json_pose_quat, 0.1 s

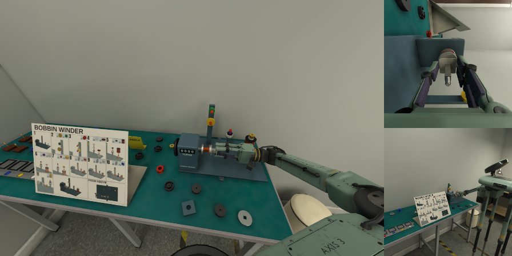R 681 -53 115, 0 100 0, 0 0 100, 40. Base. Camera 243 12 553, 80 11 -58, 14 -99 0
{"arm": {"position": [0.681, -0.053, 0.115], "rotation": [0.001, 0.001, -0.706, -0.708], "gripper": 0.040}, "base": [0.000, 0.000, 0.000]}

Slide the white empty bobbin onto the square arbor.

{"arm": {"position": [0.681, -0.054, 0.115], "rotation": [0.000, 0.002, -0.706, -0.708], "gripper": 0.047}}
